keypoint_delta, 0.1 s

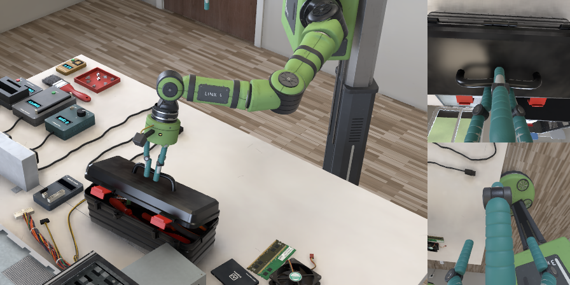R -6 818 1881, 0 100 0, -9 0 100, 102. L -124 1035 1327, -17 95 -26, 98 16 -8, 19. Camera 1960, 1 58 82, 100 -2 0

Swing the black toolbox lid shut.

R500500500502500496501500505 L488506481504502515515506513
